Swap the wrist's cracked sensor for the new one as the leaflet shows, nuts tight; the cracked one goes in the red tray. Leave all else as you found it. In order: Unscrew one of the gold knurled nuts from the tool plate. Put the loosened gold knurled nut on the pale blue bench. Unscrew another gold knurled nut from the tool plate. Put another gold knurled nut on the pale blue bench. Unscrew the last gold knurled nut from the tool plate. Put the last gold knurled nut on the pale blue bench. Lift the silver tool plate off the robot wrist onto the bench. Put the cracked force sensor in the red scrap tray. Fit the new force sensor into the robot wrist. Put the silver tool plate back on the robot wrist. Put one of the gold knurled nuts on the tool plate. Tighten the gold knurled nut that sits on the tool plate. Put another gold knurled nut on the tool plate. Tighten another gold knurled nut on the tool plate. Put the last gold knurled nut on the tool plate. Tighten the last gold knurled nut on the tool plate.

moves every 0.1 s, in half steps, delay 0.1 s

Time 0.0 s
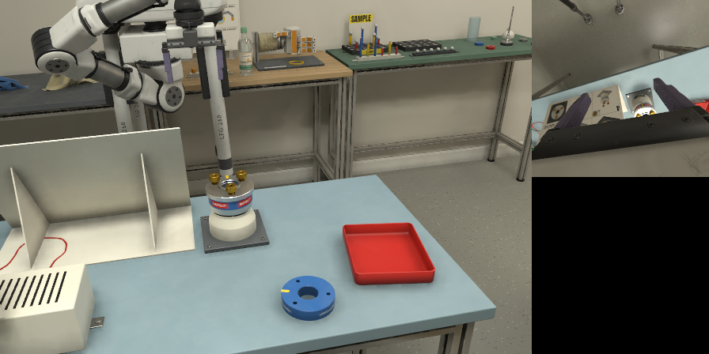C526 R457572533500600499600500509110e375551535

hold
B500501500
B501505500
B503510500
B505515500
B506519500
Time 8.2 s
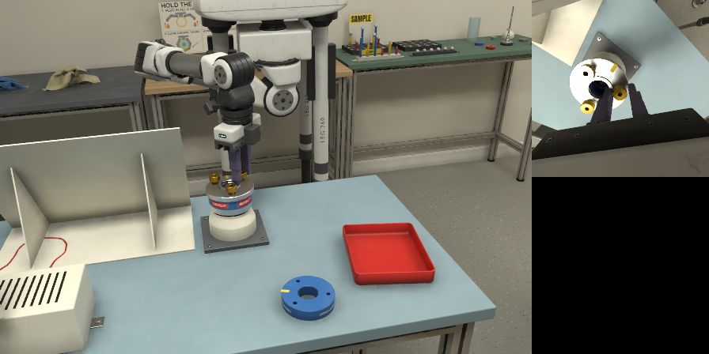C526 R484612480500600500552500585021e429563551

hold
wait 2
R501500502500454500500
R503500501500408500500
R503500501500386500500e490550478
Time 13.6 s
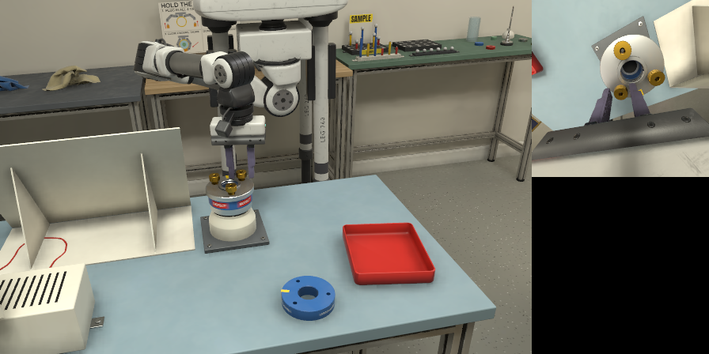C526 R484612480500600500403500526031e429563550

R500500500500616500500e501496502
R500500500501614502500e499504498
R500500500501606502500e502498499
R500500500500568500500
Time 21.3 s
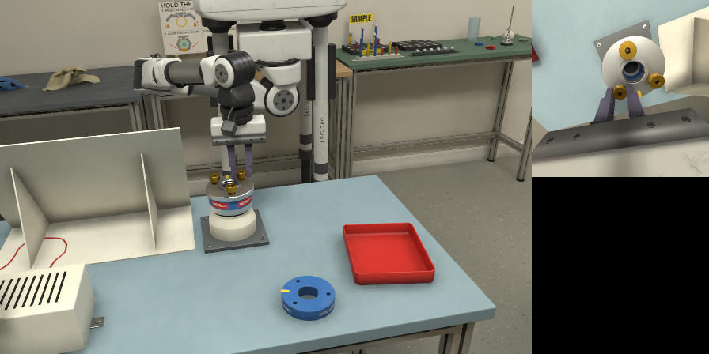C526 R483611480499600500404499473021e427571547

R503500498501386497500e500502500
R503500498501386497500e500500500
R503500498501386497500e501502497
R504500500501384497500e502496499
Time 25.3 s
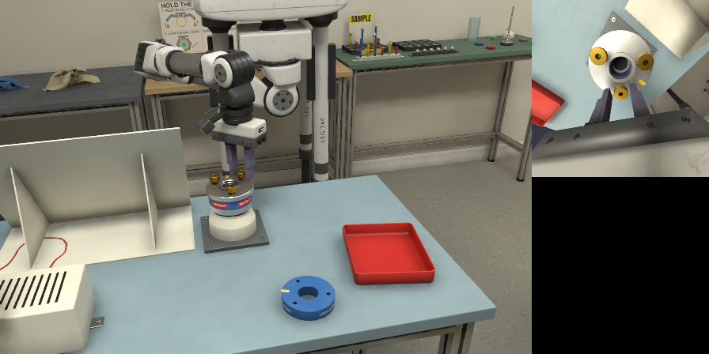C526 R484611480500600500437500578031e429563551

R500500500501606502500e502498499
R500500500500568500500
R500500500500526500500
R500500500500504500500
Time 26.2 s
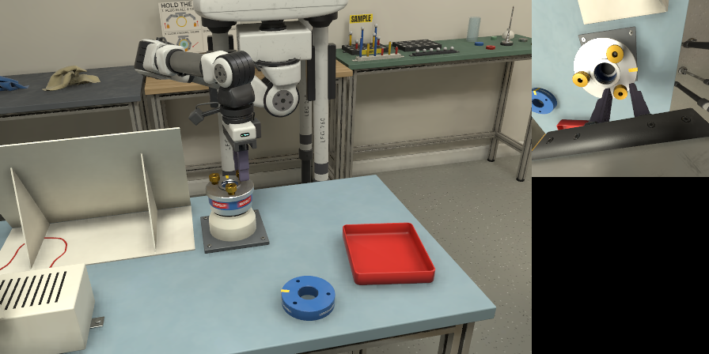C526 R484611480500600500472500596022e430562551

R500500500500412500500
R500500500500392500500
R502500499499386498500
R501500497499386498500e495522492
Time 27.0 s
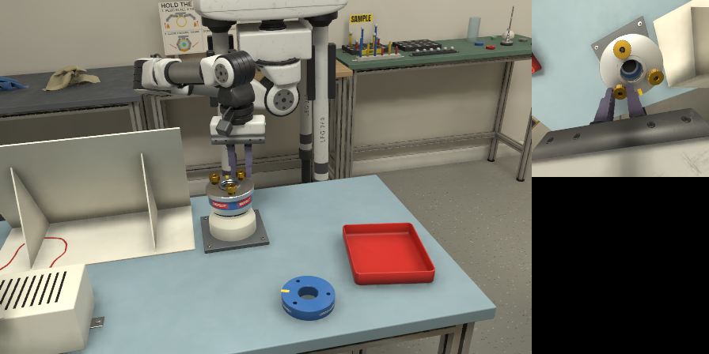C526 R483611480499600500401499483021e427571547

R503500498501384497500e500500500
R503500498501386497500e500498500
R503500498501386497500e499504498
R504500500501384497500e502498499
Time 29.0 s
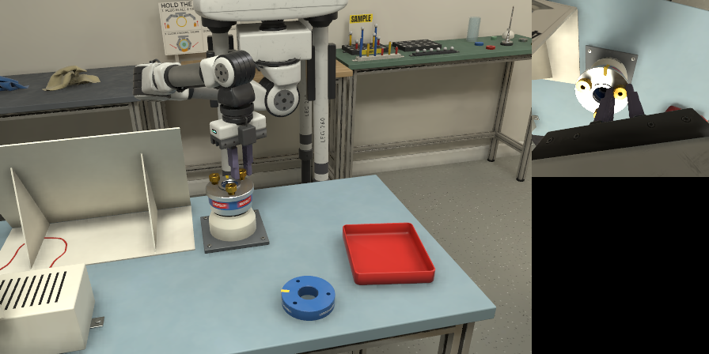C526 R484611480500600499584501554021e427575546

R501500502502510499500
R501500502502546499500
R501500502502586499500
R500500500500610500500e508456516
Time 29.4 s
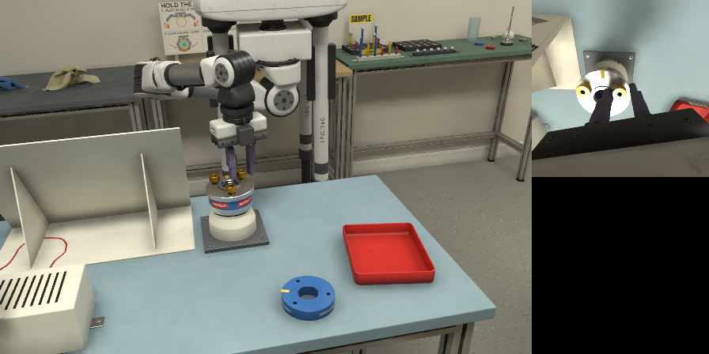C526 R484611480500600500597500525031e427572547

R500500500501614502500
R500500500500614500500
R500500500500614500500e506472513
R498500501500614500500e504482509
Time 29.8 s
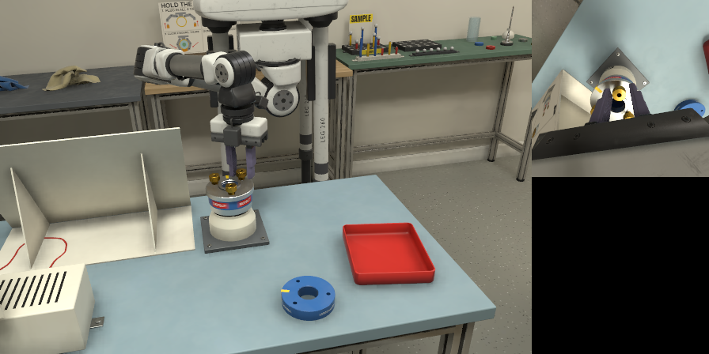C526 R484611480500600500583500445031e429564550

R500498500500614500500e501496502
R500498500500614500500e501498502
R500500500500614500500e498508497
R500500500500616500500e501496502
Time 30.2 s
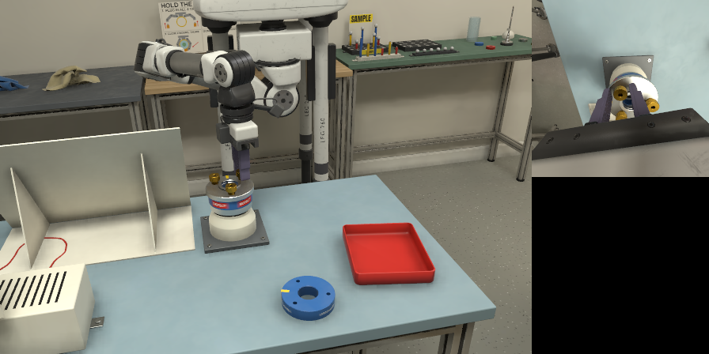C526 R484611480500600500515500401031e429563551

R502500499500614500500e499502498
R500500500501614502500e500500500
R500500500501614502500e499504498
R500500500499614503500e501496502
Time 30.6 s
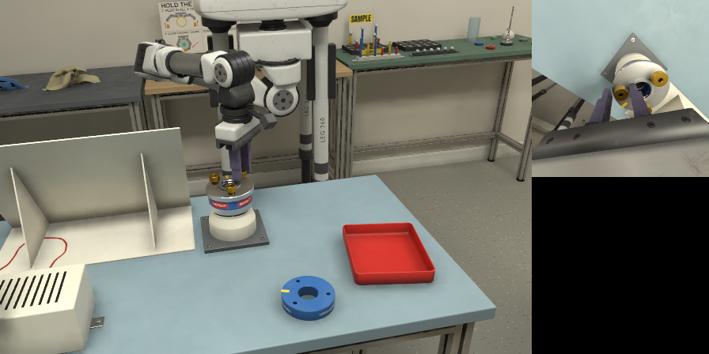C526 R484611480500600501437500423031e429563550

R500500500498614501500e498502501
R500500500500614500500e500494504
R500500500500614500500e501498502
R500500500501614502500e499504498
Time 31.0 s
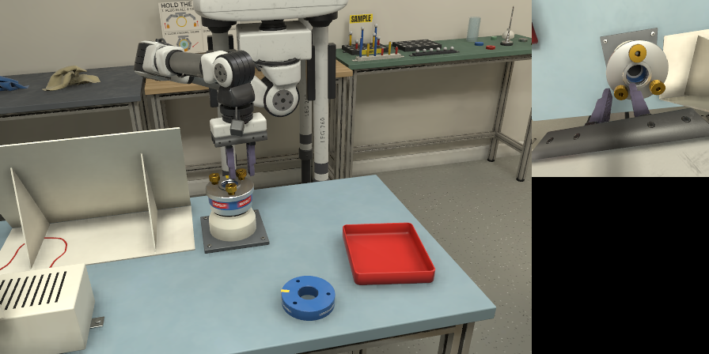C526 R484611480500600500400500495031e429562551

R500500500500614500500e499504498
R500500500500614500500e500500500
R500500500501616502500e501496502
R500500500501614502500e500506496
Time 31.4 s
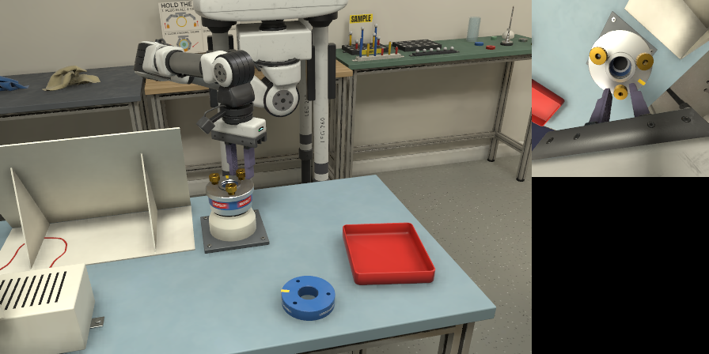C526 R484611480500600500429500571031e429563551

R500500500500614500500e501496502
R500500500500614500500e500500500
R500500500501606502478e503494501
R500500500501568502500
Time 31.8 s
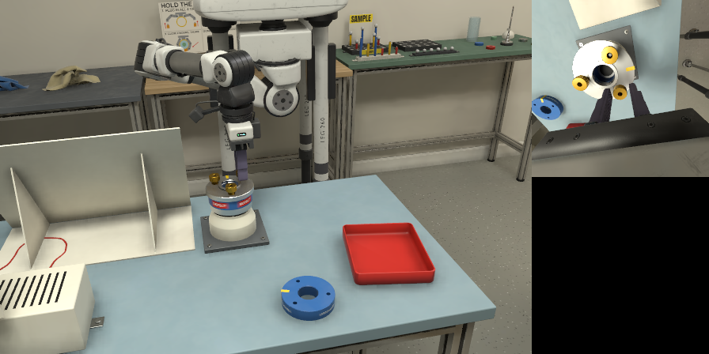C526 R484611480500600500502500600031e429562551

R500500500500518500500
R500500500500458500500
R500500500500412500500
R500500500499390498500
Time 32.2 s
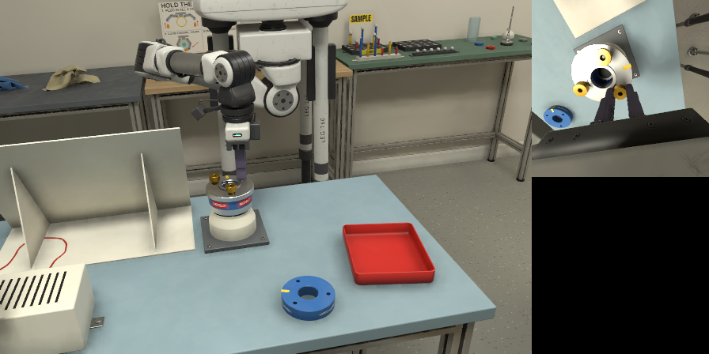C526 R484611480500600500482500598020e429565550

R500500500499386498500
R500500500500386500500e494530487
R502500499500386500500e497516492
R502500499499384498500e500500500
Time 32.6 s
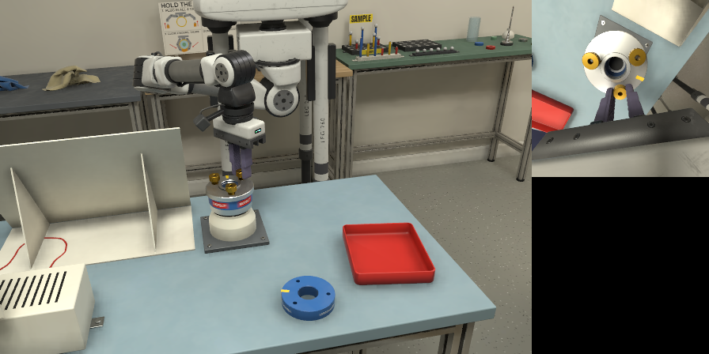C526 R484611480499600500410500544020e427571547

R502500499501384497500e500500500
R502500499501386497500e502498499
R502500499501386497500e500500500
R503500498499386498500e501496502
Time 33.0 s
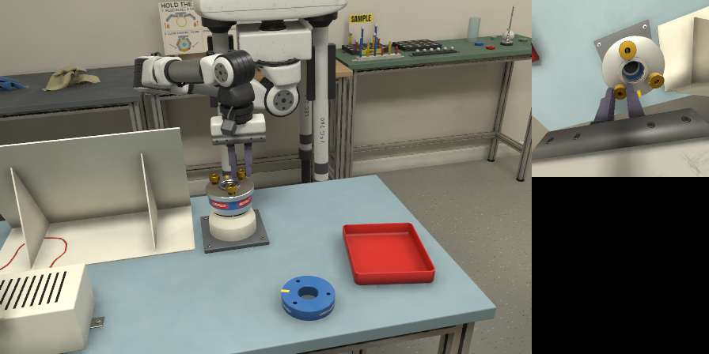C526 R483611480499600500407500463020e427571547

R503500498499386498500e498502501
R503500498501386497500e498512494
R503500498501384497500e499504498
R504500500501384497500e499504498
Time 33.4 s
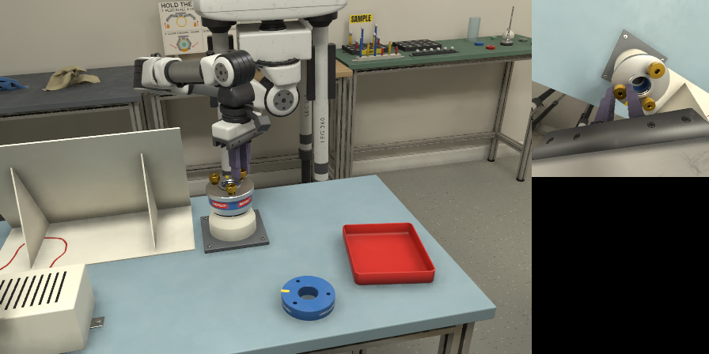C526 R483611480499600500456500410020e427571547

R504500500501386497500e500500500
R504500500501386497500e500502500
R504500500501386497500e501496502
R504500500501386497500e498502501
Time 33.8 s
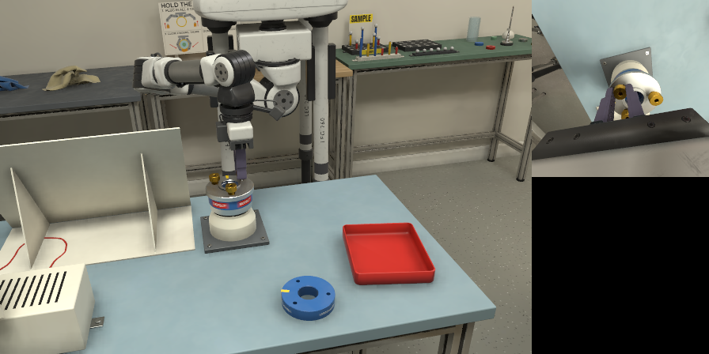C526 R483611480499600499546500411020e427571547

R506500501502386499500e500496500
R506500501502384499500e501502497
R504498502503384498500e502496499
R504496502503384498500e500510493
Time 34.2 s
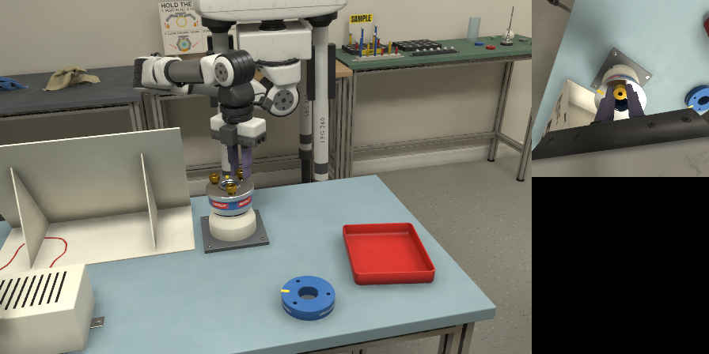C526 R483611480499600499594500465020e427571547

R504496502502386499500e502496499
R504494502502386499500e501502497
R501494502502394499500
R501498502502432499500
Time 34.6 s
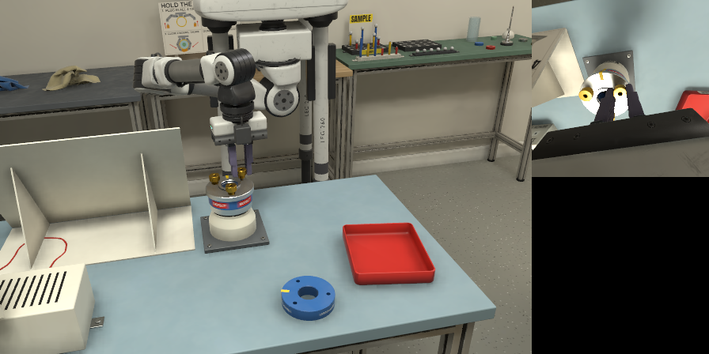C526 R484610480500600500587500550020e427573546

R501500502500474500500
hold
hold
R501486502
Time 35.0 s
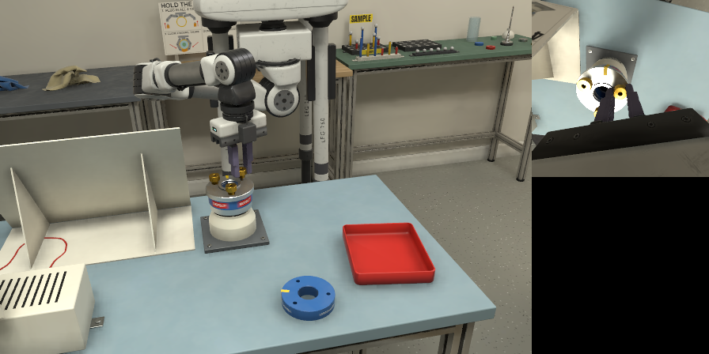C526 R484610480499600500584501554020e427575546

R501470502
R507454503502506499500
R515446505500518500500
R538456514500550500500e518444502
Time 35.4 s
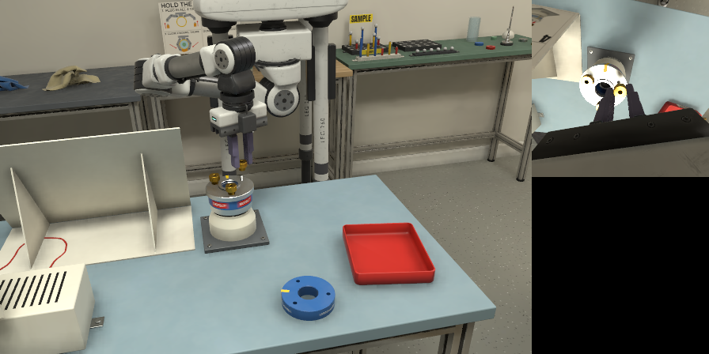C526 R485602480500600500587500549022e429570545

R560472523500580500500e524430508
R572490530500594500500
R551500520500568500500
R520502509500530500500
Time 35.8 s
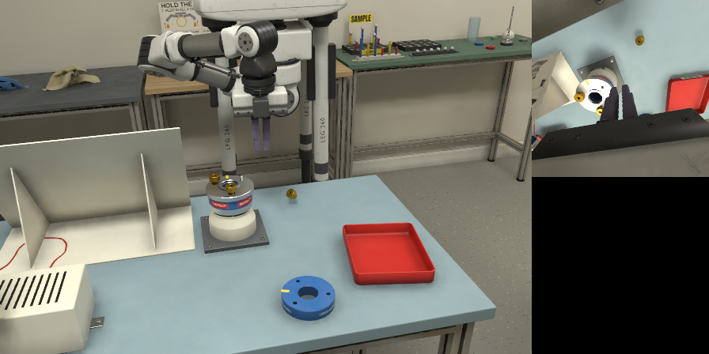C526 R498598485499600500600501495008e434557546

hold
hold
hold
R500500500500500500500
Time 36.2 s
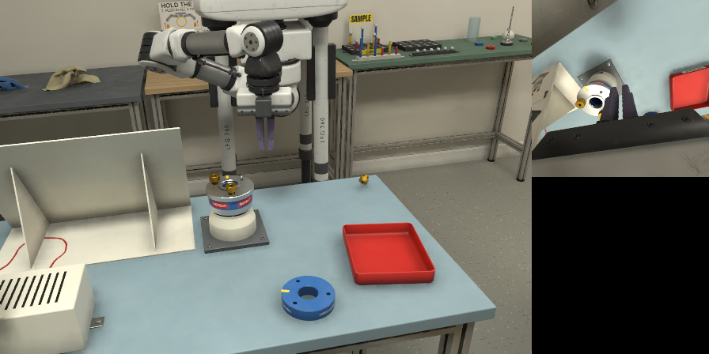C526 R498598485500600500600500493008e434557546

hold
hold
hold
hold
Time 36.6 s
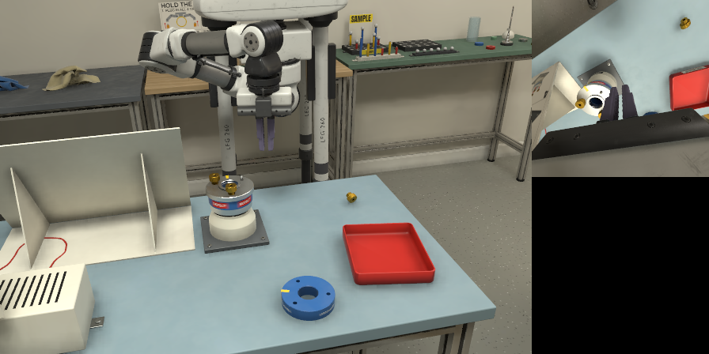C526 R498598485500600500600500492008e434556546

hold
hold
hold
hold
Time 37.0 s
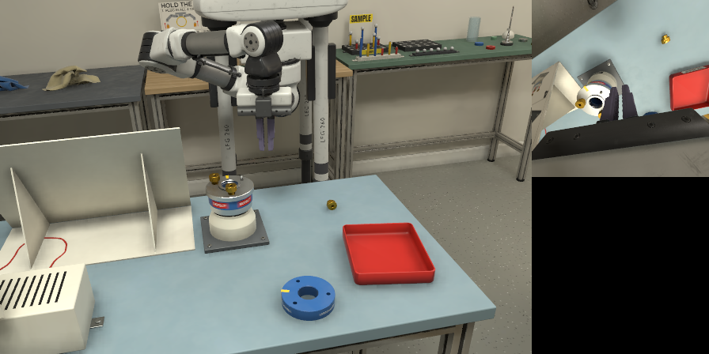C526 R498598485500600500600500492008e434556546

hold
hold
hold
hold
